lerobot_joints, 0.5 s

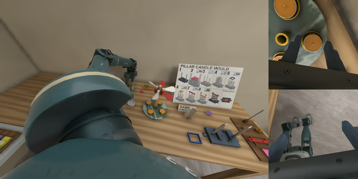R joints -18 141 39 84 -43 102 -154, 411 -301 1296, 0 0 -100, 0 -100 0, 110. L joints 85 75 -117 53 -83 61 -105, 375 706 848, -2 20 -98, 99 10 0, 46. Torso joints 420. Base. Head 61 41. Camera 71 74 1356, 37 66 -65, 87 -49 0
{"right_j1.pos": -18.4, "right_j2.pos": 141.0, "right_j3.pos": 39.4, "right_j4.pos": 83.8, "right_j5.pos": -42.7, "right_j6.pos": 102.3, "right_j7.pos": -154.4, "right_grip.pos": 100, "left_j1.pos": 85.0, "left_j2.pos": 75.3, "left_j3.pos": -117.4, "left_j4.pos": 52.8, "left_j5.pos": -82.6, "left_j6.pos": 60.5, "left_j7.pos": -105.2, "left_grip.pos": 42, "t1.pos": 419.5, "forward.pos": 0.0, "left.pos": 0.0, "turn_left.pos": 0.0, "pan.pos": 60.8, "tilt.pos": 40.7}

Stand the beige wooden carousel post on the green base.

{"right_j1.pos": -18.4, "right_j2.pos": 140.9, "right_j3.pos": 39.4, "right_j4.pos": 83.8, "right_j5.pos": -42.7, "right_j6.pos": 102.3, "right_j7.pos": -154.4, "right_grip.pos": 100, "left_j1.pos": 100.4, "left_j2.pos": 96.2, "left_j3.pos": -108.3, "left_j4.pos": 81.0, "left_j5.pos": -98.6, "left_j6.pos": 80.9, "left_j7.pos": -95.3, "left_grip.pos": 42, "t1.pos": 419.5, "forward.pos": 0.0, "left.pos": 0.0, "turn_left.pos": 0.0, "pan.pos": 60.8, "tilt.pos": 40.7}
